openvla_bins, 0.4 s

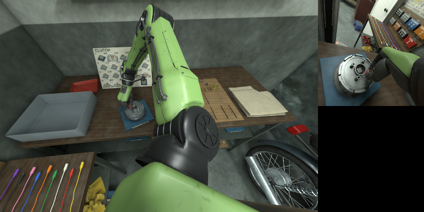R -188 -3 671, 0 61 79, -41 72 -56, 5, tips 16 31 125, 16 59 125, 7 44 67, -10 42 59. Base. Head -66 52. Camera 618, 0 -61 -79

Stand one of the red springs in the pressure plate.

128 128 128 127 128 128 28 128 120 129 128 134 129 128 128 128 128 128 128 128 128 128 128 128
